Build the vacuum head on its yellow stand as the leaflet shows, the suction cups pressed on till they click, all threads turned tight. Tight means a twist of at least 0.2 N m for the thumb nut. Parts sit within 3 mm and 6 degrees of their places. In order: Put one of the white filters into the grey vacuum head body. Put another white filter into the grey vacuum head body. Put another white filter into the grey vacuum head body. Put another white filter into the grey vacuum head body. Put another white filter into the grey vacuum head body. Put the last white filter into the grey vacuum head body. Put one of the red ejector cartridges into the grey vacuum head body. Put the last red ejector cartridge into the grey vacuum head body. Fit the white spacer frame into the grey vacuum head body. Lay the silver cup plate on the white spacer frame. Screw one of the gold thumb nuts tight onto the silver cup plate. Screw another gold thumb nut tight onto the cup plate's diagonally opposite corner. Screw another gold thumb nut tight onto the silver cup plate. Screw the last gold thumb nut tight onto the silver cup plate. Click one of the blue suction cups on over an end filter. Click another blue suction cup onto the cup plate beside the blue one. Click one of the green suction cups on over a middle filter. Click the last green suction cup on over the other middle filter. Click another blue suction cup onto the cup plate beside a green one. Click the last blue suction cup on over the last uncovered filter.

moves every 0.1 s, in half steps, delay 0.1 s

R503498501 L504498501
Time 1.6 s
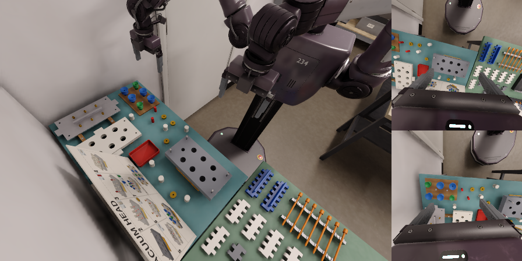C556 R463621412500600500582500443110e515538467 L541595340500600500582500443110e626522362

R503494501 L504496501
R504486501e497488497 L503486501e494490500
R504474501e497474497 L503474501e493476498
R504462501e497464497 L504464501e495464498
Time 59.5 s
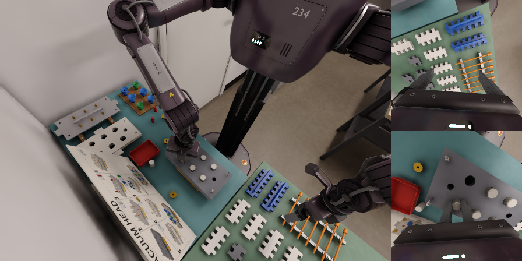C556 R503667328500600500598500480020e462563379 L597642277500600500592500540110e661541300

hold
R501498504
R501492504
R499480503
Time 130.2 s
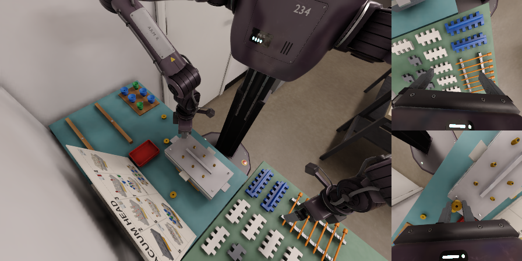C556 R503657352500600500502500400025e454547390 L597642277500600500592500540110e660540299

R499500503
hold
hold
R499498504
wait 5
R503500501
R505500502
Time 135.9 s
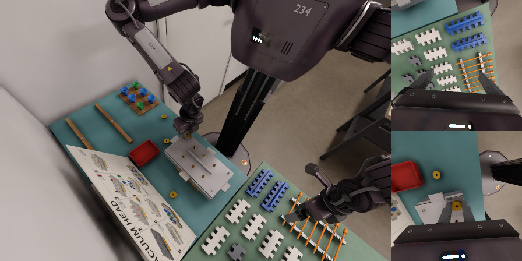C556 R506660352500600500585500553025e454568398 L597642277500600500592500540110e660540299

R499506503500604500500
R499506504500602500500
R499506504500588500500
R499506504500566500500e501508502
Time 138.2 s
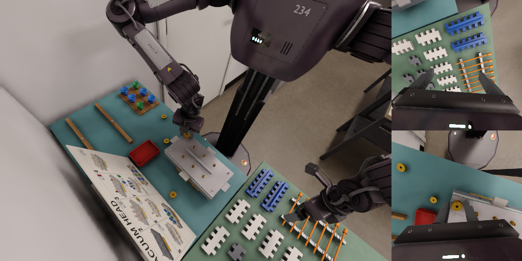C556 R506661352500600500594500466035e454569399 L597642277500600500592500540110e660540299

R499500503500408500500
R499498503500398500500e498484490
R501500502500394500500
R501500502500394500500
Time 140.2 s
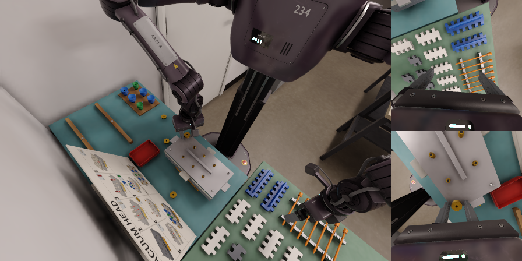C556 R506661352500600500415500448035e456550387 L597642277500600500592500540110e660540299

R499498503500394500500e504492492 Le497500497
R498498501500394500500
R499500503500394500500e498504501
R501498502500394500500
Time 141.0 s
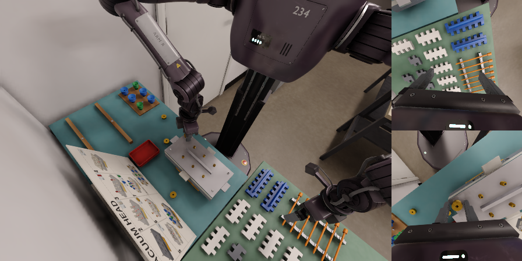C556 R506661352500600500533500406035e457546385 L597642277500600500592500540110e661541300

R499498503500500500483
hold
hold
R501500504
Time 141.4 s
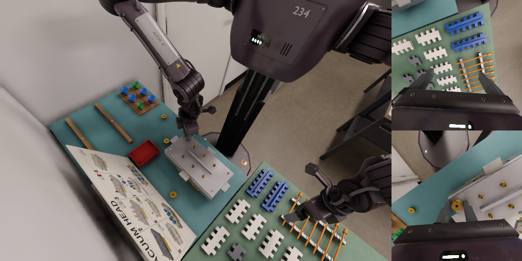C556 R506660352500600500534500406025e457546384 L597642277500600500592500540110e661541299

hold
R501500504500516500500
R501500504500542500500
R501500504499568498490
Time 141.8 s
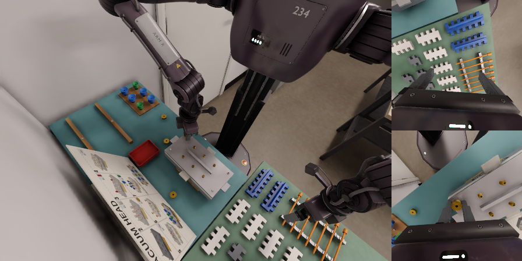C556 R506660352500600500525500403025e457546385 L597642277500600500592500540110e661541299

R501500504500590500500
R501500504500602500500
R501500502500604500500
R501500502500604500500
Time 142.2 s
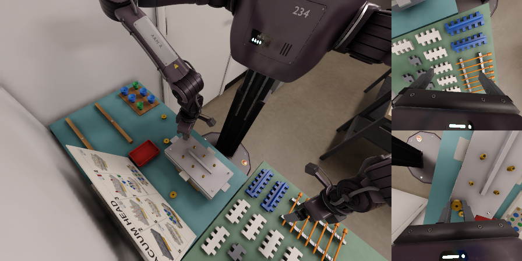C556 R506661352500600500458500409025e455551388 L597642277500600500592500540110e661541300

R501500502498604501500
R501500502498604501500e496518512
R501500502498604501500
R501500502498604501500
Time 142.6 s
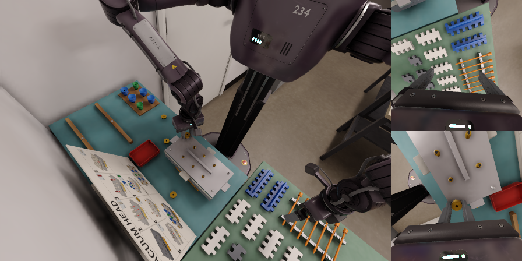C556 R506661352500600500406500467025e454556391 L597642277500600500592500540110e660540299

R498500501500604500500
R498500501500604500500e500514506
R498500501498604501500
R498500501498604501500
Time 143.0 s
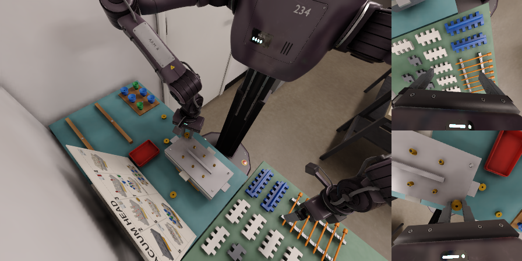C556 R507661352500600500410500543025e454560393 L598642277500600500592500540110e660540299

R498500501500604500500
R498500501500604500500
R496500501501604502500e501512504
R497500503501604502500
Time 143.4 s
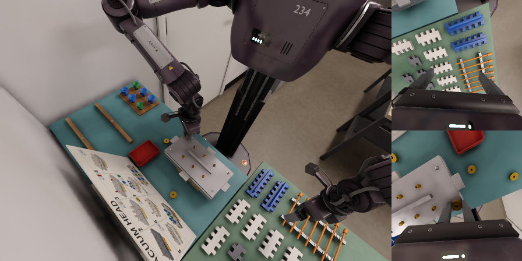C556 R507661352501600500468500595025e454564396 L597642277500600500592500540110e660540299

R497500503501604502500
R497500503500604500500
R497500503500604500500e501510504
R497500503500604500500e501492491
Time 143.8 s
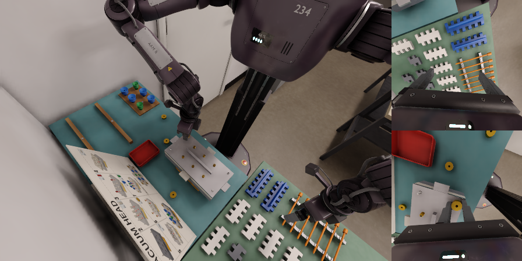C556 R507661352500600500545500589025e454567398 L598642277500600500592500540110e660540299

R497500503500604500500
R498500505502604499500
R498500505500604500500e502494493
R498500505500604500500
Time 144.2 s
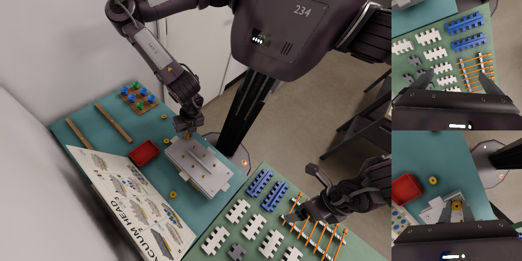C556 R506661352500600500595500530025e454568398 L597642277500600500592500540110e660540299

R498502505502602499500e502504499
R499500504500592500500
R499500504500576500500
R499500504500550500500
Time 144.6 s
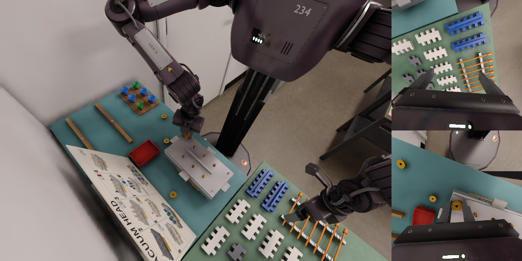C556 R506661352500600500592500460025e454568398 L597642277500600500592500540110e660540299

R499500504500520500500
hold
hold
R499500504500500500510
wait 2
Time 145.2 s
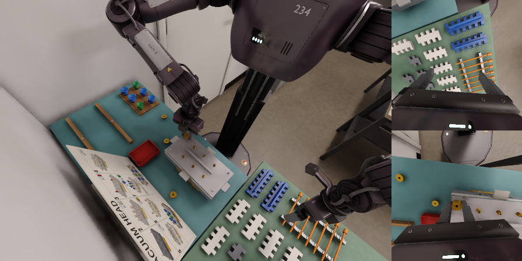C556 R506661352500600500584500446025e454569399 L597642277500600500592500540110e660540299

hold
hold
hold
R501500502500494500500
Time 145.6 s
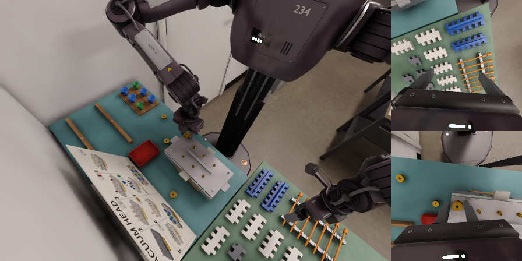C556 R506661352500600500584500446035e454569399 L597642277500600500592500540110e660540299

R501500502500470500500
R501498502500442500500e499490492
R501498502500418500500
R501498502500402500500e497482491
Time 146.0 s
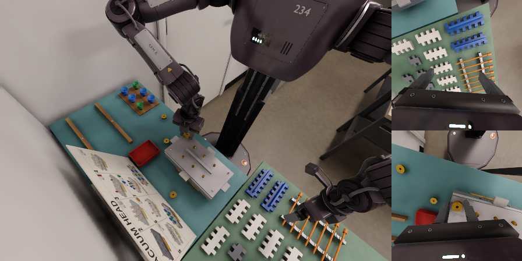C556 R506661352500600500594500467035e454568398 L597642277500600500592500540110e660540299

R501500502499396498500
R499500503500394500500
R499498503500394500500e500482487
R501498502500394500500
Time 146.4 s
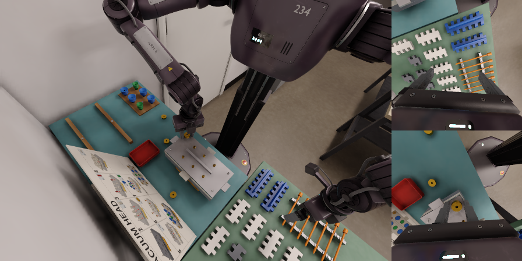C556 R506661352500600500591500542035e454565397 L597642277500600500592500540110e660540299

R501500502500394500500
R499500503500394500500e500480487
R499498503500394500500
R501498502500394500500
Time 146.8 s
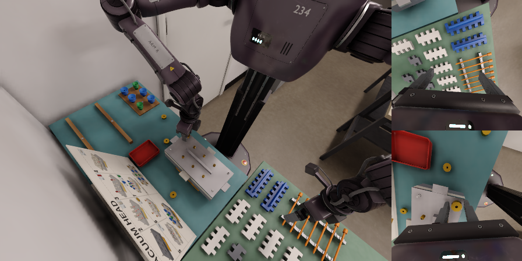C556 R506661352500600500532500595035e454561394 L597642277500600500592500540110e660540299

R501498502500394500500e502480487
R499498503497394499500
R499500503500394500500
R499500504500394500500e505476483
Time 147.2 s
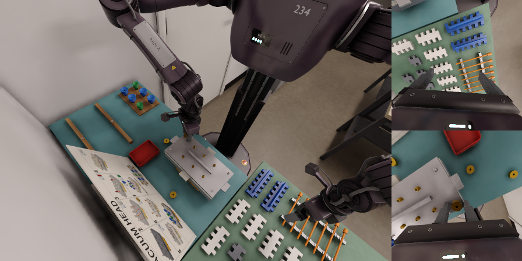C556 R506661352500600500454500589035e454557392 L597642277500600500592500540110e660540299

R501498502500394500500
R501498502500396500500
R499500504500396500500
R499498503499394498500
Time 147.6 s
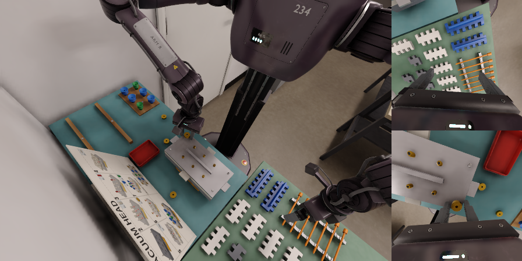C556 R506661352500600500404500528035e455552388 L597642277500600500592500540110e660540299

R501498502499394498500
R499500503500394500500e504492492
R501500502500394500500
R501500502500394500500e501498497 Le495498498
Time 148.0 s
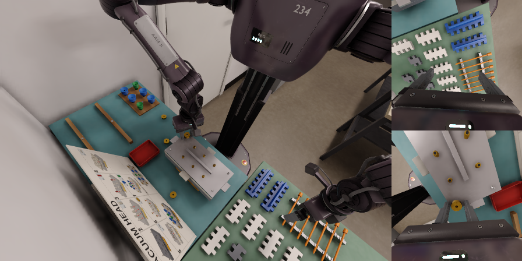C556 R506661352500600500413500450035e456549386 L597642277500600500592500540110e660540299

R499498503500394500500
R499498504500394500500e499498498
R499498503500394500500e497506503
R499500503500404500500
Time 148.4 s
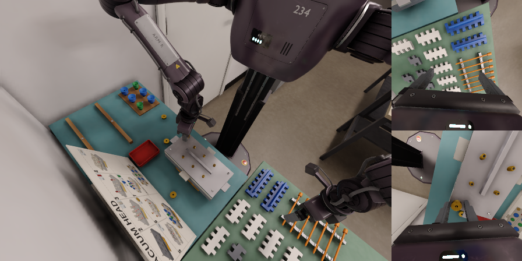C556 R506661352500600500476500403035e456548385 L597642277500600500592500540110e660540299

R499500503499442498500
hold
R501498502500498500500
R501498502500500500483
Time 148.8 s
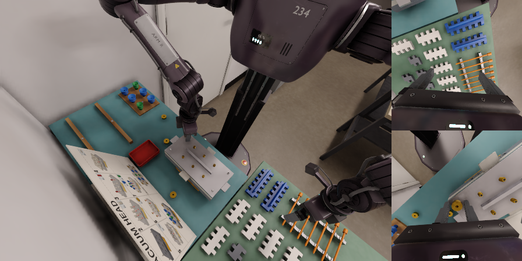C556 R506661352500600500522500402035e456548386 L597642277500600500592500540110e660540299

hold
R499500503
hold
hold
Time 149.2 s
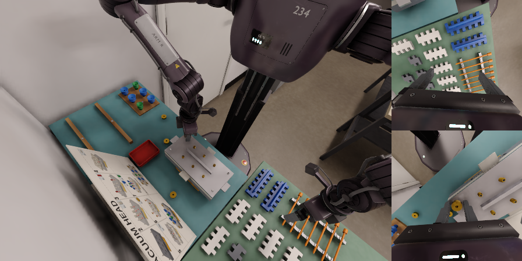C556 R506661352500600500522500402026e456548386 L597642277500600500592500540110e660540299

hold
R499500503500506500500
R499500503500530500490
R499500503498558501500
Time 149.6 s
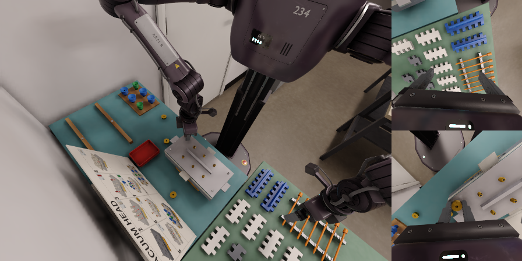C556 R506661352500600500520500402025e456548386 L597642277500600500592500540110e660540299

R499500503500582500500
R499500503500598500500
R499500503500604500500
R499500503500606500500e499518509
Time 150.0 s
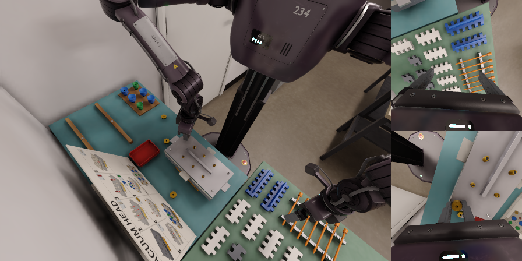C556 R506661352500600500463500407025e455552389 L597642277500600500592500540110e660540299

R499500503500606500500
R499500503500606500500
R499500503500606500500
R499500503500606500500
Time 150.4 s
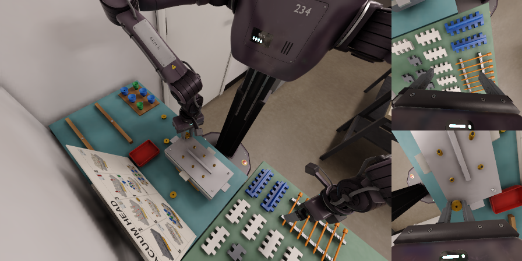C556 R506661352500600500407500463025e454556391 L598642277500600500592500540110e660539299

R499500503500606500500e500516506
R499500503500604500500
R499500503500606500500
R499500503500606500500
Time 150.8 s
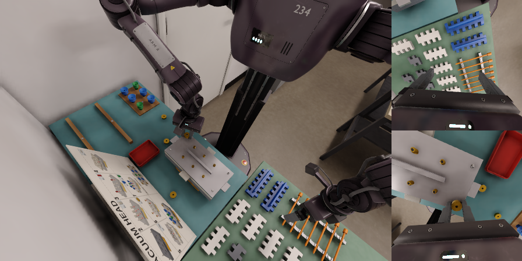C556 R506661352500600500413500550025e454562395 L598642277500600500592500540110e660540299

R499500503500606500500
R499500503500606500500e502516506
R499500503500606500500
R499500503500606500500
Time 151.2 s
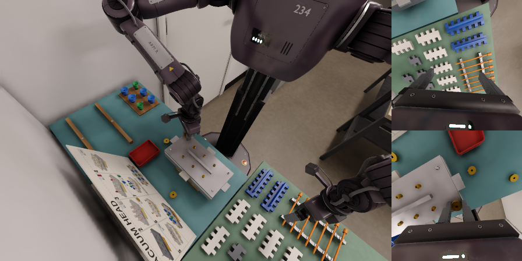C556 R506661352500600500466500594025e454565396 L597642277500600500592500540110e660540299

R499500503500606500500e500512506
R499500503500606500500
R499500503500606500500e497496499
R499500503500606500500
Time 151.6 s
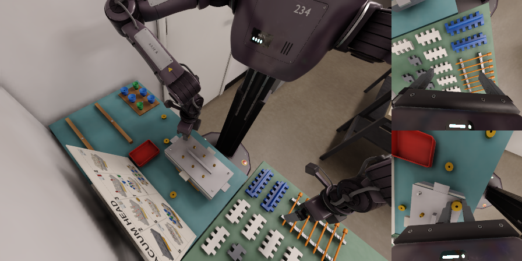C556 R506661352500600500554500584025e454567398 L597642277500600500592500540110e660540299

R499500503500606500500e501506502
R499500503500606500500e497496499
R499500503500606500500e499494496
R499500503500606500500
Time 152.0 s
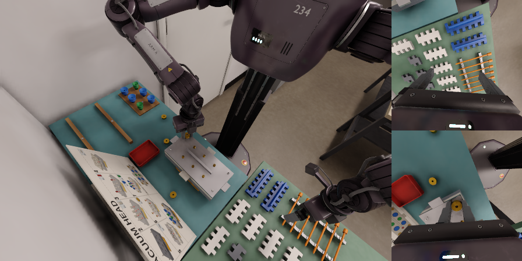C556 R506661352500600500596500529025e454568398 L597642277500600500592500540110e660540299

R499500503500606500500e501510504
R499500503500596500500
R499500503500556500500
R499500503500518500500
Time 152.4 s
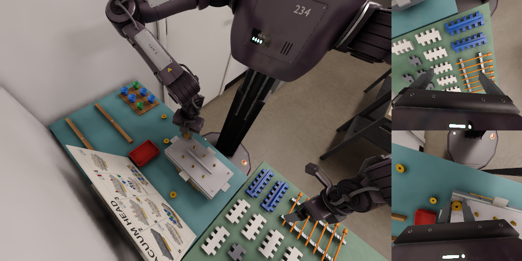C556 R506661352500600500589500454025e454569399 L597642277500600500592500540110e660540299

hold
hold
R499500503500500500510
hold
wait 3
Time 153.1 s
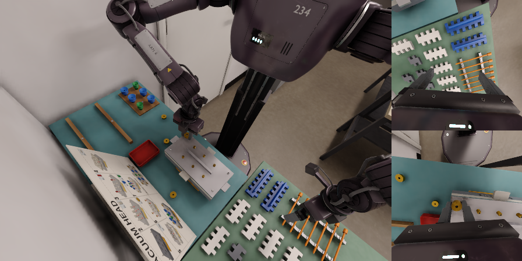C556 R506661352500600500584500446025e455570399 L597642277500600500592500540110e660540299

hold
R501500504500494500500
R501500504500470500500
R501498504500442500500
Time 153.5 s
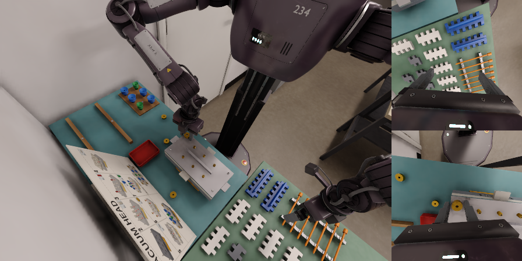C556 R506661352500600500585500448035e455570399 L597642277500600500592500540110e660540299

R501498502500418500500e498486490
R500498500498402501500
R501498502499396498500
R499498504500394500500e498482490
